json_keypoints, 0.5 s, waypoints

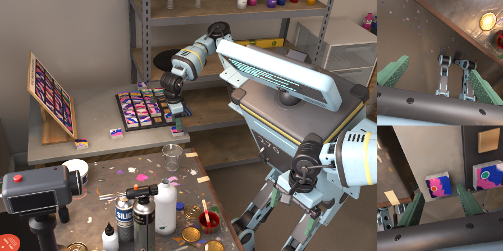R 186 -490 52, -13 4 -99, -35 -94 1, 60. L 325 218 212, 0 -2 -100, 0 -100 2, 110. Base. Camera 1027 601 1026, -52 -63 -58, -79 61 5
{"right": {"points": [200.9, -494.4, 170.5, 199.8, -452.6, 51.1, 171.7, -527.3, 51.9]}, "left": {"points": [324.8, 220.3, 332.0, 324.6, 153.4, 213.0, 324.5, 283.4, 211.0]}, "base": [0.0, 0.0, 0.000]}

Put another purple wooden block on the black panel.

{"right": {"points": [199.7, -493.4, 144.1, 198.2, -450.9, 25.0, 170.1, -525.6, 25.4]}, "left": {"points": [324.5, 220.4, 332.2, 324.4, 153.4, 213.3, 324.3, 283.4, 211.1]}, "base": [-0.1, -0.1, 0.000]}
